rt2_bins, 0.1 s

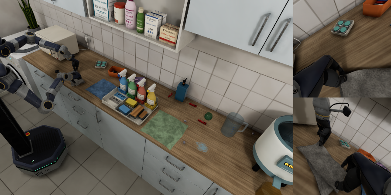R 556 5 53, 16 27 -95, 85 45 28, 31, tips 14 13 125, 15 74 125, 7 43 74, -10 41 66, -21 39 59. L 598 197 30, -20 -26 -94, -88 -38 29, 0, tips 15 -37 125, 16 -53 126, 6 -45 63, -10 -43 56, -22 -42 51. Base. Camera 334 -1471 1197, 41 58 -70, 85 -52 7

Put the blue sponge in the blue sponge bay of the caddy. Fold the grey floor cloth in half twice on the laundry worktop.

0 128 128 128 122 128 147 189 128 128 128 128 128 128 128 128 128 128 128 128 128 128 128 128 128 128 128 128 128 254 128 128 128 128 128 128 128 128 128 128 128 128 128 128 128 128 128 128
